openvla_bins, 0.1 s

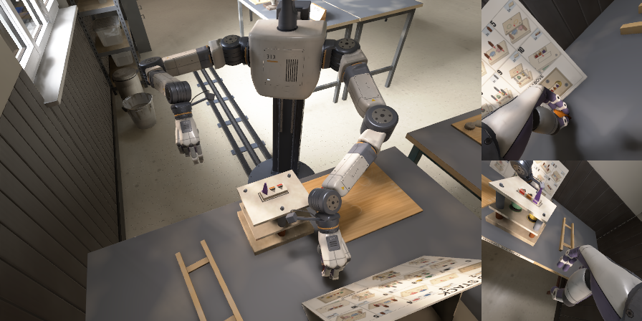R -153 -21 987, 8 70 71, 22 68 -70, 40, tips 15 19 124, 24 74 125, 6 74 125, -10 40 66, -21 39 59. L 257 330 843, 9 74 66, -15 -65 75, 0, tips 14 -40 124, 23 -55 125, 6 -55 124, -10 -41 60, -21 -40 54. Base. Camera 878, -8 -70 -71

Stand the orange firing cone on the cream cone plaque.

128 128 128 128 128 128 108 128 128 128 128 128 128 128 128 128 128 128 128 128 128 128 128 125 125 128 128 128 0 128 128 128 128 128 128 128 128 128 128 127 127 128 127 126 128 128 128
